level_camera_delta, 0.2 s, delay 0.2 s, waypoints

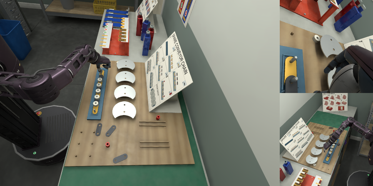R -151 605 634, 7 100 -4, 62 -1 78, 23, tips 12 15 104, 12 64 106, 5 36 62, -8 34 56, -18 33 50. Base. Camera 1527, 8 78 61, 99 -11 0

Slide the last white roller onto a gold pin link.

R540510640490482486501t500500500i500501500m500500500r500500500l501500500 B500500500
